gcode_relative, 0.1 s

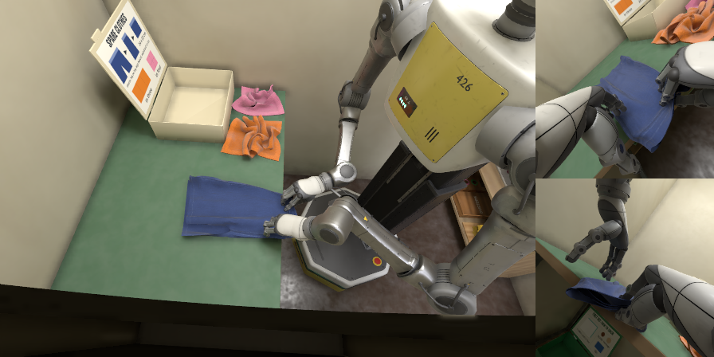R 403 -28 797, 68 4 -73, 73 5 68, 0, tips 17 39 135, 26 54 136, 2 54 137, -11 50 131. L 444 69 824, 2 -1 -100, -82 57 -3, 91, tips 10 3 134, 25 -104 135, 7 -105 135, -11 -105 132. Base. Camera 609 308 1654, -17 -47 -87, -96 29 3

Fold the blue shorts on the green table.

T2 G91 G1 X-1.5 Y0.3 Z5.0 A-0.9 B-1.3 C0.0 S91.1
